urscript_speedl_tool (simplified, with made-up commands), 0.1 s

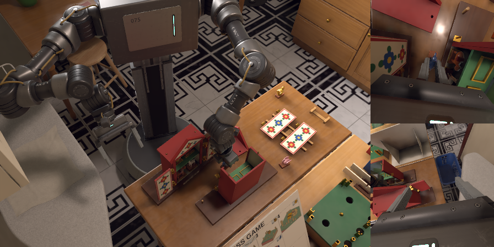R -216 973 572, 41 71 -57, -81 0 -58, 110. L 152 1225 676, 16 98 13, 64 0 -77, 15. Base. Camera 1314, -1 82 58, 100 1 0

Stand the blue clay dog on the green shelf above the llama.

right: speedl(in_tool([0.000, 0.000, 0.000, 0.00, 0.00, 0.00]), a=5)
right: rq_move(0)
left: speedl(in_tool([0.017, 0.026, -0.093, -0.29, -0.02, 1.37]), a=5)
left: rq_move(233)
set_base([0.000, 0.000, 0.00])
